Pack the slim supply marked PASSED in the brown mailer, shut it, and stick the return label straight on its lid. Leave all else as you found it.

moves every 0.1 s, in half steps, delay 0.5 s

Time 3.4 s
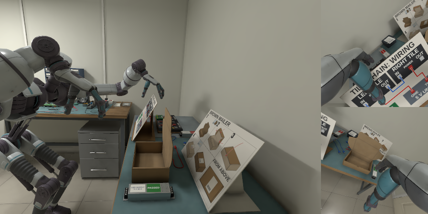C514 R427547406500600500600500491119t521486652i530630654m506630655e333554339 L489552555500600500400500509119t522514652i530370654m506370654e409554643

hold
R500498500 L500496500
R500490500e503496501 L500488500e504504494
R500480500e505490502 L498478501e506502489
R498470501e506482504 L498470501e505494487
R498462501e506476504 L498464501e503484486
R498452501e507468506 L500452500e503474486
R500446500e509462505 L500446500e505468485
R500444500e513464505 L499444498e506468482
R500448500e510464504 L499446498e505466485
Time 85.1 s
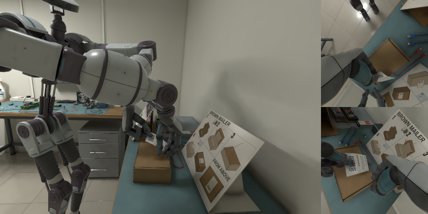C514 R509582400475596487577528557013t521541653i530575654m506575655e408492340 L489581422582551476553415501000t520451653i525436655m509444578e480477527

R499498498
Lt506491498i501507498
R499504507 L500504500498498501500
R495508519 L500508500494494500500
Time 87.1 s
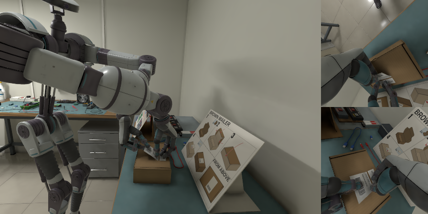C514 R507595418475596487577528557012t521541653i530573654m506574654e415498346 L487591423587546481550417526000t520453653i525436655m509444578e480497534

Ri501506502 Lt500504500i498486496m500498505
R499506498i500507502 Lt501500500i499493498m500500503
Rm499505502 Lt500499500i499499500m500501505
Ri500508502 Li500503501m500502505
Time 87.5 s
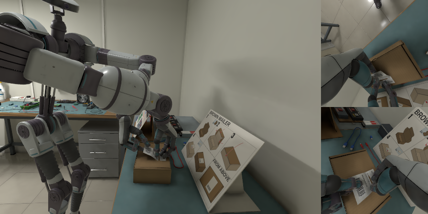C514 R507595418475596487577527557011t521541653i530572654m506573654e415498346 L488591423587546481550417526007t521460653i523421656m509445583e480497534

Ri500509503m500505503 Li500506502
Rm500505503 Li500507501
Ri500509503 Li500508501
Rm500505502 Li500507500
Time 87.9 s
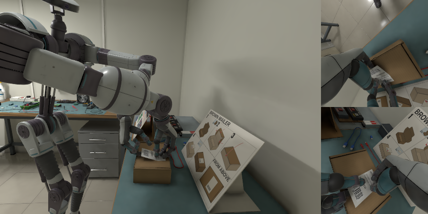C514 R506595418475596487577528557011t521541653i530572654m506574653e415498346 L488591423587546481549417526017t521464653i522409652m509444588e480497534

Li500506500
Li500505500
Ri500509502 Li500504500
hold
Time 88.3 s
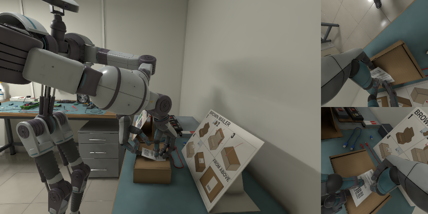C514 R506595418475596487577527557013t521541653i530574655m506575655e415498346 L487591423587546481550417526012t521463653i523415655m509446593e480497534

hold
hold
R500514500i501509501 L490500502
R500516500 L474498506
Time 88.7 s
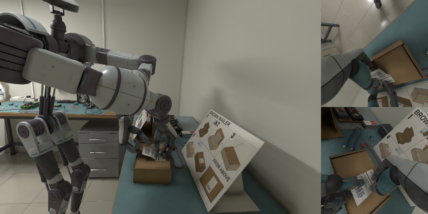C514 R506595418475596487577527557013t521541653i530574655m506575655e415498346 L487591423587546481550417526009t521463653i523421655m509446593e480497534

Ri501510502 L456496509i500500499
R499514498 L447490513t500501500i500498500
L443476525t500505500i499494500
L445462540t500508500i499491500
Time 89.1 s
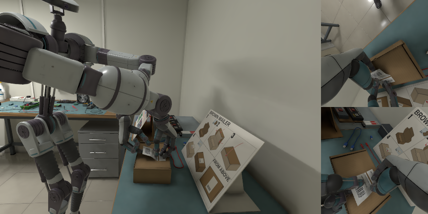C514 R506595418476596487577527557013t521541653i530574654m506575654e415498346 L487591423587546481550417526009t521463653i523422655m509446593e480497534

Ri500511503 L453448549t500510500i498490500
Rm499506503 L460442551t500509500i499491500e506458536
L471444546e505458533
R499510498 L478456535e504466524
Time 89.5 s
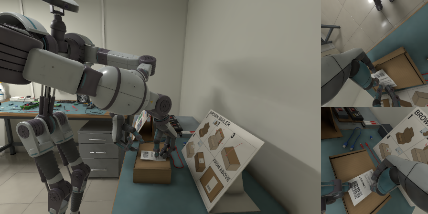C514 R506595418476596487577527557013t521541653i530574654m506575654e415499346 L478590425587546481550417526009t521463653i523421655m509446593e480497534

R499500498 L489476520
R493490499e496486495
R456488499i501509502e474482478
R422492500i501504501m500501500e453484463
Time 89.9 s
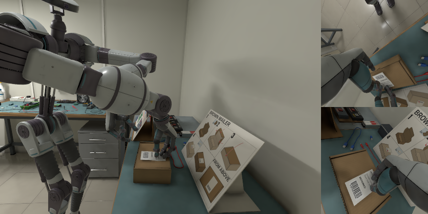C514 R506595418476596487577527557013t521541653i530575654m506575654e415499345 L467577436587546480550417526027t521475653i522409655m509446593e481490542

R435502499i500494499m501496498
R474508500i499491498m501495498
R502520499i499492498
R504532500i500496499
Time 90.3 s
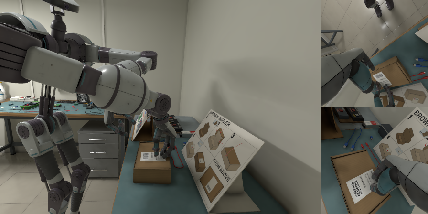C514 R503593418475596487577528557021t521541653i530584657m505580657e413496344 L466574439587546481550417526028t521476653i522408655m509446593e481487544

R503524501
R497512497
R494496496i500505501m499504501
R490484496i500506502m499505502
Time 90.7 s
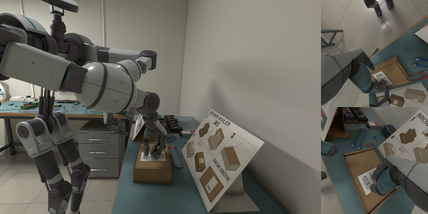C514 R495594418476596487577527557015t521541653i530577655m506576655e408497340 L465574438587546481550417526028t521476653i522408655m509446593e481487544

R461484499
R431488500i500501500m500501500e456486471
R442502500i500498499m500499499
R478508498
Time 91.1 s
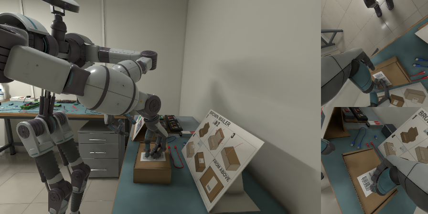C514 R496595418476596487577527557011t521541653i530572654m506573654e409497341 L466574439587546481550417526028t521476653i522408655m509446593e481488544

R502522499
R504532500
hold
R497510499
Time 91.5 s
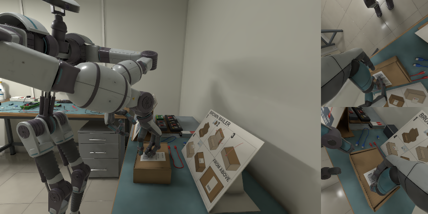C514 R485593418476596487577528557015t522541653i530576655m505576654e402495336 L466574439587546481550417526028t521476653i522408655m509446593e481488544

R497494497i500505502m500504502
R496482502m501504502
R500480526i500504502m501502502
R500488548i501500500m500500501e526494515
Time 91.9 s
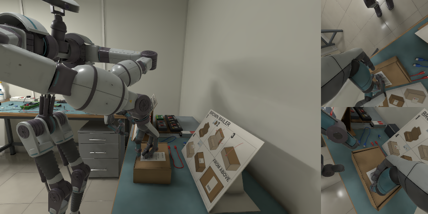C514 R486596418475596487577527557011t521541653i530571653m506572653e402497337 L466574439587546481550417526028t521476653i522408655m509446593e481487544

R499502539i500499499m500499499
R502510514m500499499
R501522497
R499528498
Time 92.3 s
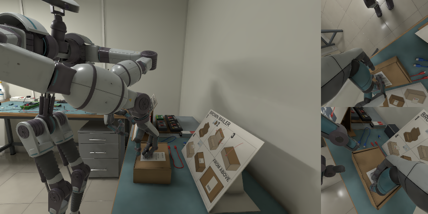C514 R486593419475596487577528557015t521541653i530577655m506577655e402496336 L466574438587546481550417526028t521476653i522408655m509446593e481488544

R499520498
R497510499500500500500
R497496497i500503502
R503482497m499503502
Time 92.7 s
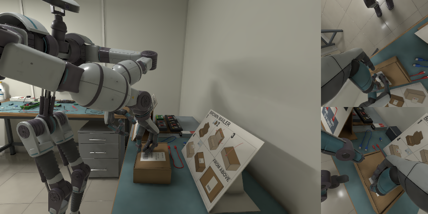C514 R486595424475596487577528557014t521541653i530576654m506575654e406497339 L466574439587546481550417526028t521476653i522408655m509446593e481488544

R540480499
R572488501e544492529
R557502502i500499499m500499499
R522510502
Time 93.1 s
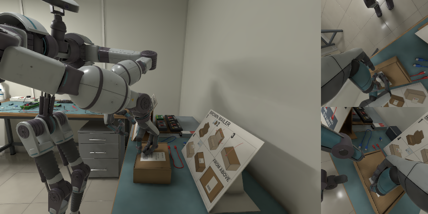C514 R486596424476596487577527557013t521541653i530574654m506574654e405497339 L465575439587546481550417526028t521476653i522408655m509446593e481488544

R497522499
R493526499
R497518499
R497512497m500501501
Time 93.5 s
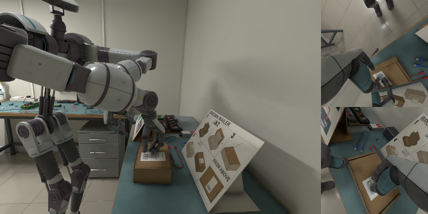C514 R495593424475596487577528557015t521541653i530576655m505576655e410497341 L465574438587546481550417526028t521476653i522408655m509446593e481487544

R497498497i500503501
R503484497m500502502
R538482497i501503501m501502501
R570486502i500500501m500501500e543496532
